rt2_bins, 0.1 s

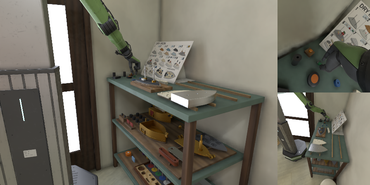R 455 -576 836, 0 -5 -100, 50 -87 5, 7, tips 15 31 125, 16 62 126, 6 44 75, -10 40 66. Base. Camera -905 -279 1050, 94 -23 -26, -24 -97 -1

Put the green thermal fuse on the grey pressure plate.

0 128 128 125 128 128 128 235 128 128 128 128 128 128 128 128 128 128 128 128 128 128 128
